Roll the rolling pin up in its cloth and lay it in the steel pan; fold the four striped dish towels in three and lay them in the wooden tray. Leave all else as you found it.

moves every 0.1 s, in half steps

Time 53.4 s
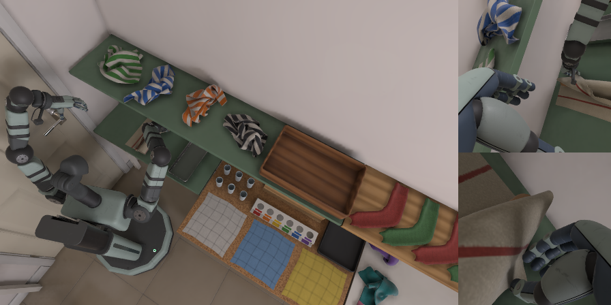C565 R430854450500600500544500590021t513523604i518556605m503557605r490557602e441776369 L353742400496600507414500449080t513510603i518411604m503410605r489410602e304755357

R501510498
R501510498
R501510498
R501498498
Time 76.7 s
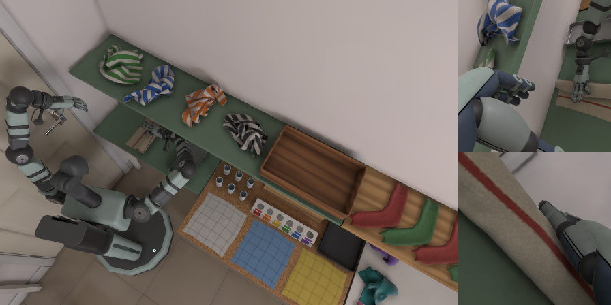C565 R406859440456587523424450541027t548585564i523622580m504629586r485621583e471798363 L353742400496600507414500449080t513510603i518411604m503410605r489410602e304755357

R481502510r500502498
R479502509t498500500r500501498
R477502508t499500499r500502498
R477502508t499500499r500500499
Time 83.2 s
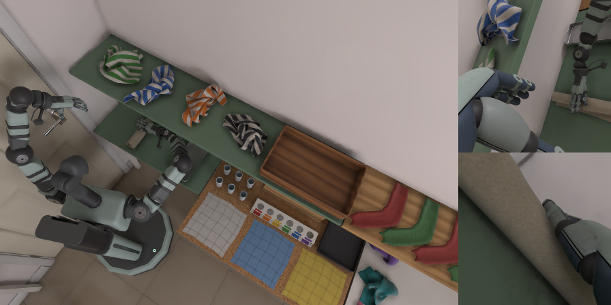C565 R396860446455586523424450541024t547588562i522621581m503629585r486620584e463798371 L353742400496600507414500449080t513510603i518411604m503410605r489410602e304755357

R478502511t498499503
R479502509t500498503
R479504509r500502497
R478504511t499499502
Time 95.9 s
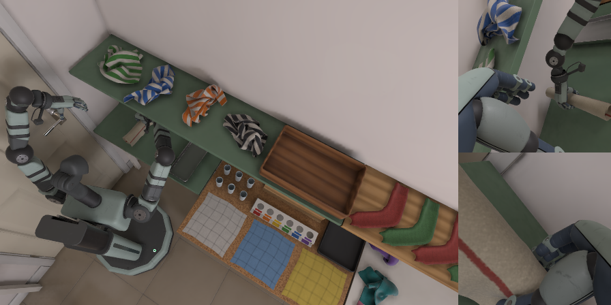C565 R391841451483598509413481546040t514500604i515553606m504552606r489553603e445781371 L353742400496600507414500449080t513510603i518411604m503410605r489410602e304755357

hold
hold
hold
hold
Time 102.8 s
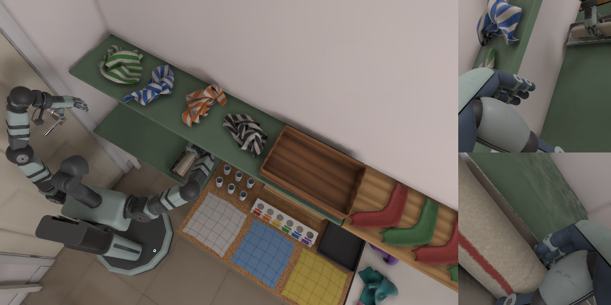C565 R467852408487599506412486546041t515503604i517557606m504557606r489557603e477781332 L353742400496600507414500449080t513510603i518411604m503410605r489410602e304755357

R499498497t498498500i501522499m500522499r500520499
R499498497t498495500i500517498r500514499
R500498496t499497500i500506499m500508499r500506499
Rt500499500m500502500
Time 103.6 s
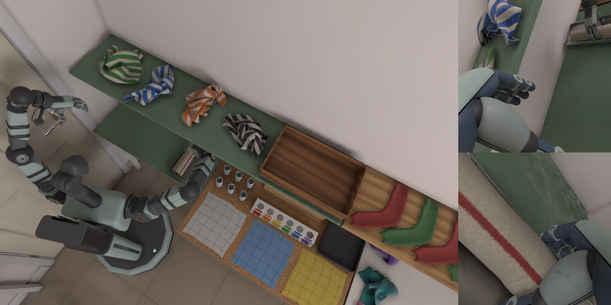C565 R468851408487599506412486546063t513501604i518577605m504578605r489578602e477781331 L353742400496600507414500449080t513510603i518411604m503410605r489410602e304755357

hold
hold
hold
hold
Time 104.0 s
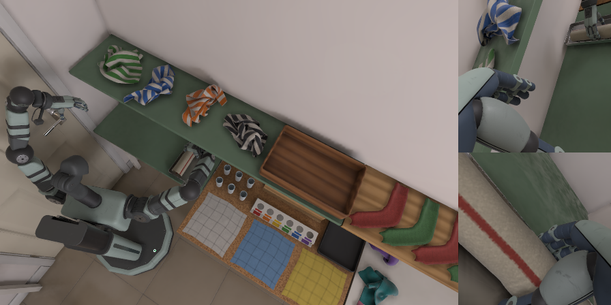C565 R468851408487599506412486546063t513501604i518577605m504577605r489578602e477781331 L353742400496600507414500449080t513510603i518411604m503410605r489410602e304755357

R499488497
R499476497
R499470497
R498470499
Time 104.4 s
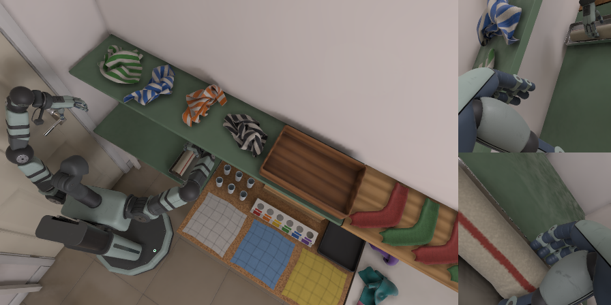C565 R468847408487599506412486546063t513501604i518577605m504577605r489578602e476780330 L353742400496600507414500449080t513510603i518411604m503410605r489410602e304755357

R498472499
R498472499
R499470497
R497470496
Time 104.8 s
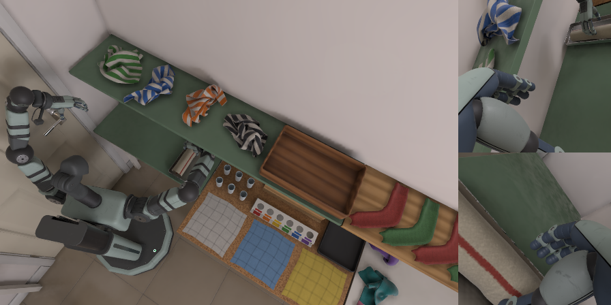C565 R468841408488599506412486546063t513501604i518577605m504577605r489578602e475779329 L353742400496600507414500449080t513510603i518411604m503410605r489410602e304755357

R496472498500498500500
R498474499
R498482499
hold
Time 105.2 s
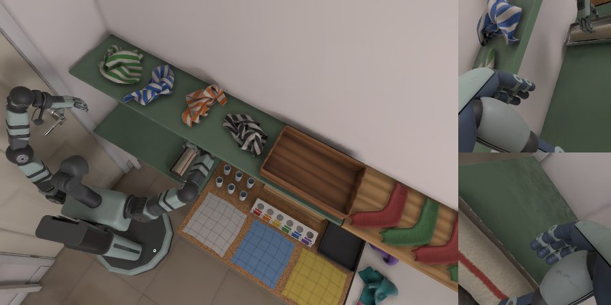C565 R468837408487599506412486545063t513501604i518577605m504577605r489578602e475778328 L353742400496600507414500449080t513510603i518411604m503410605r489410602e304755357

hold
hold
R496500500500502500500
R486498504497506501500
R469496511491514504500
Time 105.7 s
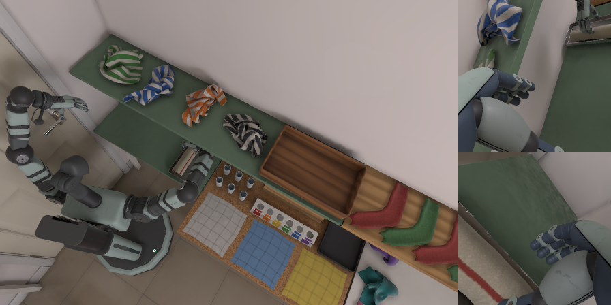C565 R467837408487599505413486547063t513501604i518577605m504577605r489578602e475778328 L353742400496600507414500449080t513510603i518411604m503410605r489410602e304755357

R449496518486526506500e498498504
R429496523478536507500e498498504
R415494523474544506500e494494506
R407496516470550504500e492492507
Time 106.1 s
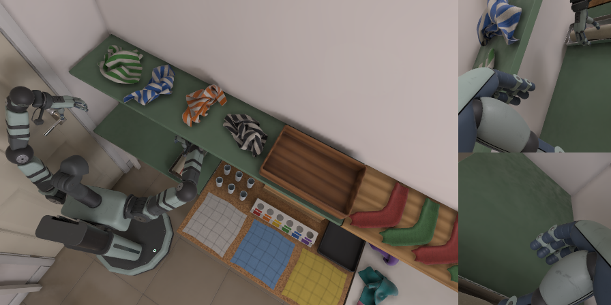C565 R451837413482598492431493572063t513501604i518577605m504577605r489578602e474777329 L353742400496600507414500449080t513510603i518411604m503410605r489410602e304755357

R406498506470556500500e490490506
R409502496474560493500e490490506
R420502489480560487500e488490505
R439498483489560483500e488490505
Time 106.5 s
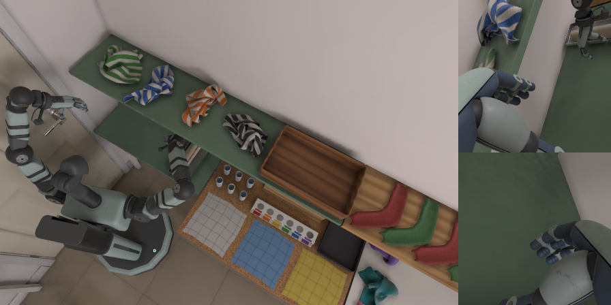C565 R433837412483597483467511594063t513501604i518577605m504577605r489578602e472775330 L353742400496600507414500449080t513510603i518411604m503410605r489410602e304755357

R457494479500558479500e489490503
R475488480510554478500e490490501
R489482483519546478500e490492501
R499476486522538480500e492492502
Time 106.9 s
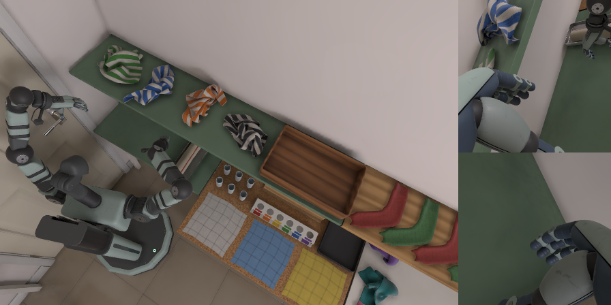C565 R429835408495600497505504600063t513501604i518577605m504577605r489578602e469773330 L353742400496600507414500449080t513510603i518411604m503410605r489410602e304755357

R503474490521528486500e495494502
R504478493519520490500e495496502
R503486495513512493500e497498501
hold
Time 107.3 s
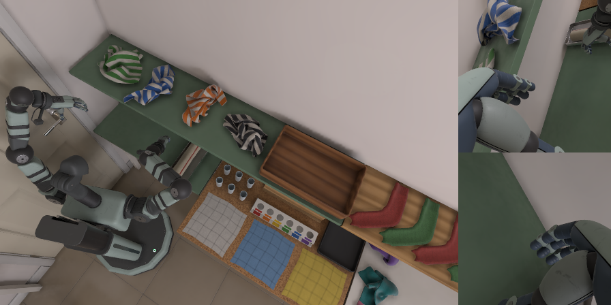C565 R430831408502600509518491598063t513501604i518577605m504577605r489578602e468772330 L353742400496600507414500449080t513510603i518411604m503410605r489410602e304755357

R498498499
hold
hold
hold
B497498492
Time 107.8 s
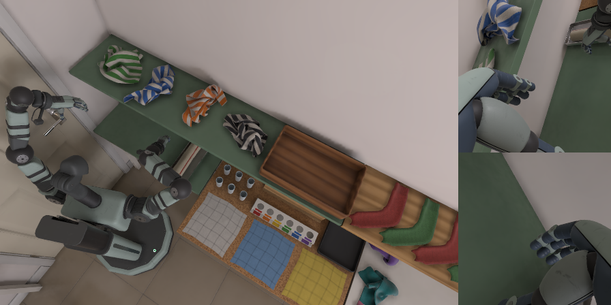C565 R430831408502600509518491598063t513501604i518577605m504577605r489578602e468772330 L353742400496600507414500449080t513510603i518411604m503410605r489410602e304755357

B491496477
B484493460
B479491446
B475489437
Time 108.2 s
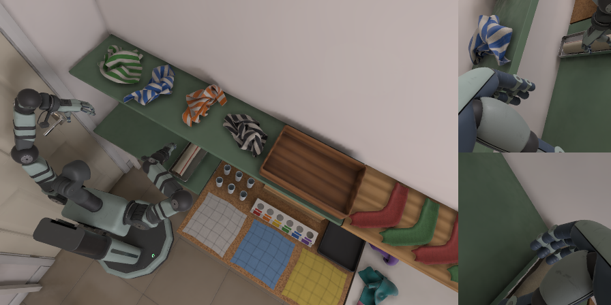C565 R441831394503600508528491596063t513501604i518577605m504577605r489578602e471772313 L364742394497600508409500458080t513510603i518411604m503410605r489410602e311755356

B473488433
B473488433
B476489438
B480491449
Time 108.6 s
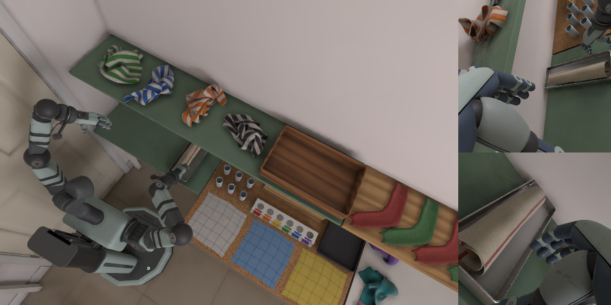C565 R459831365504600508546491588063t513501604i518577605m504577605r489578602e472772280 L383742380498600508403500476080t513510603i518411604m503410605r489410602e324755354

B486494464
B492497481
hold
hold
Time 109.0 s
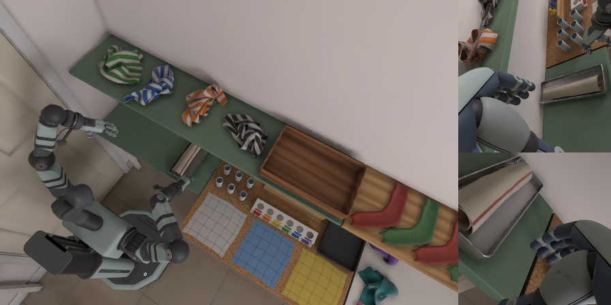C565 R463831354505600507552491585063t513501604i518577605m504577605r489578602e471772268 L388742375499600509401500483080t513510603i518411604m503410605r489410602e328755352

hold
hold
hold
hold
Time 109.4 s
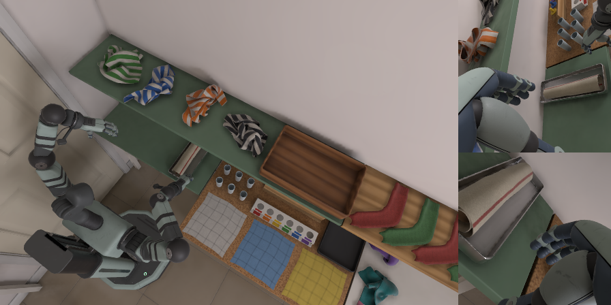C565 R463831355505600507552491585063t513501604i518577605m504577605r489578602e471772268 L388742375499600508401500483080t513510603i518411604m503410605r489410602e328755352

hold
hold
R498496499 L498498499
R498492499e500494500 L497492496e502494501
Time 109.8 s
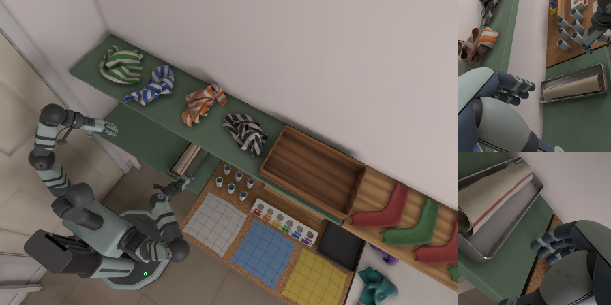C565 R463831355505600507552491585063t513501604i518577605m504577605r489578602e471772268 L388742375499600508401500483080t513510603i518411604m503410605r489410602e328755352

R498486499e502486501 L497486496e500486500
R498478499e501478503 L498478499e500478500
R498472499e502472501 L498472499e500472500
R498466499e502466501 L498466499e502466501
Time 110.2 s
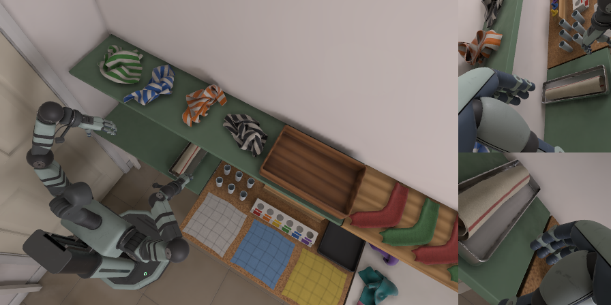C565 R463827355505600507552491585063t513501604i518577605m504577605r489578602e471768268 L388739375499600508401500483080t513510603i518411604m503410605r489410602e328751352

R499460497e502460501 L498460499e501460503
R499454497e500456500 L498454499e504456502
R498448499e498454499 L496450498e507456504
R498446499e497454501 L497446496e512458504
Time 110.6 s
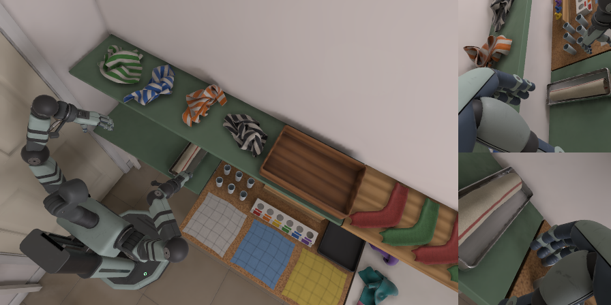C565 R463819354505600507552491585063t513501604i518577605m504577605r489578602e471759268 L388730375499600508401500483080t513510603i518411604m503410605r489410602e328742352

R498450499e497456501 L498450499e508458502
R498456499e499458502 L498456499e502458501
R498454499e499458502 L498456499e504458502
R498454499e500458500 L497456496e504458502
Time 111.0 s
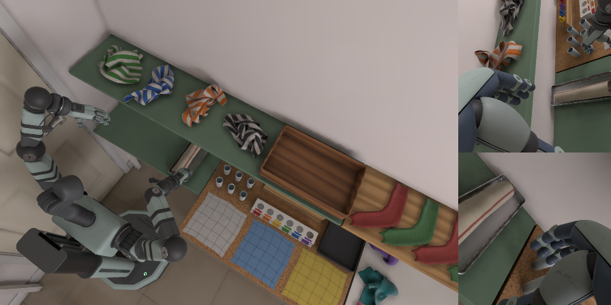C565 R463807355505600507552491585063t513501604i518577605m504577605r489578602e470749268 L388718375499600508401500483080t513510603i518411604m503410605r489410602e329733353

R498458499e501460503 L499460497e500458500
R498458499e501458503 L498458499e500458500
R498456499e500458500 L496454498e504458502
R498458499e500458500 L496456498e502458501
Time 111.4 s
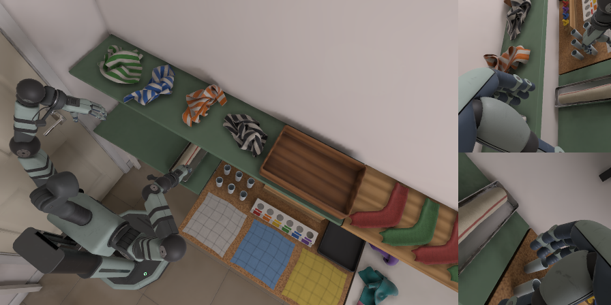C565 R463799355505600507552491585063t513501604i518577605m504577605r489578602e470740268 L388711375499600508401500483080t513510603i518411604m503410605r489410602e330724353

R498460499e501458503 L498460499e499458502
R497456496e502458501 L498458499e501458503
R496456498e502456501 L496456498e501456503
R498454499e499456502 L497454496e502456501
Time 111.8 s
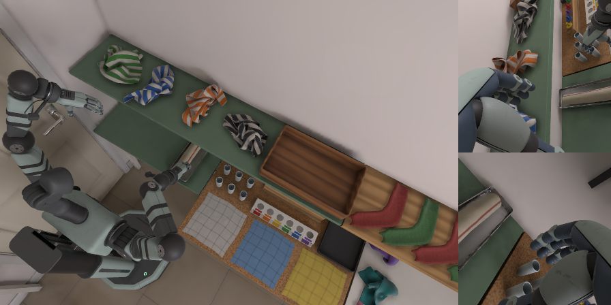C565 R463790355505600507552491585063t513501604i518577605m504577605r489578602e470731268 L388702375499600508401500483080t513510603i518411604m503410605r489410602e329715353

R498456499e499458502 L496456498e500458500
R498456499e500458500 L498458499e502458501
R498458499e501458503 L498460499e500458500
R498458499e501458503 L498458499e499458502
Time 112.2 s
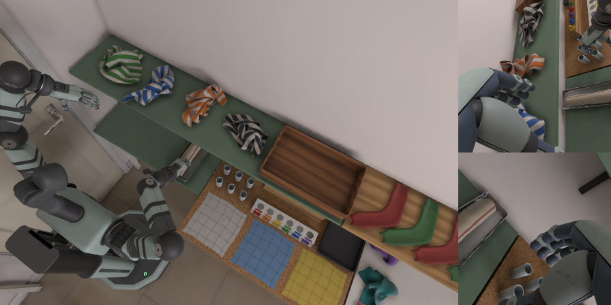C565 R463780355505600507552491585063t513501604i518577605m504577605r489578602e470722268 L388692375499600508401500483080t513510603i518411604m503410605r489410602e329706353

R498454499e500456500 L496454498e502458501
R499456497e500458500 L496456498e504458502
R499458497e502458501 L497458496e502458501
R498456499e501458503 L499456497e502458501
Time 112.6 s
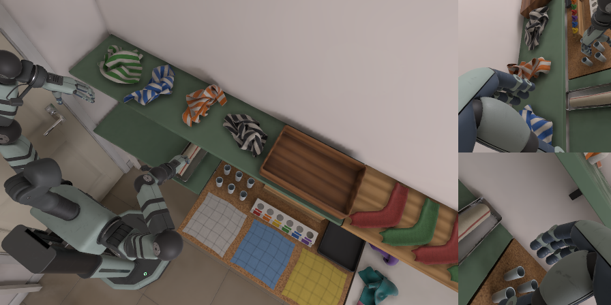C565 R463771355505600507552491585063t513501604i518577605m504577605r489578602e470713268 L388682375498600508401500483080t513510603i518411604m503410605r489410602e329697353

R496458498e501458503 L496458498e502458501
R496458498e501458503 L496460498e499458502
R498458499e501458503 L496458498e499458502
R498454499e499456502 L496456498e502458501
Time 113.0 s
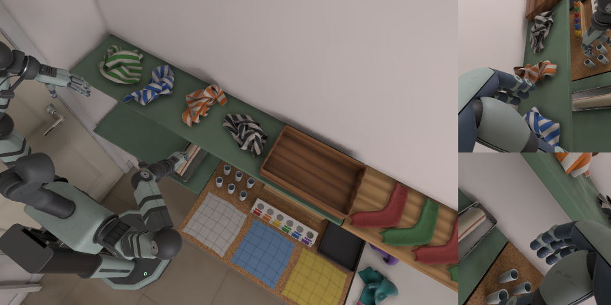C565 R463762355505600507552491585063t513501604i518577605m504577605r489578602e470704268 L388673375499600508401500483080t513510603i518411604m503410605r489410602e329688353

R498456499e500458500 L498456499e504458502
R498456499e501458503 L499456497e504458502
R498456499e501458503 L499458497e502458501
R497458496e502460501 L496460498e500458500
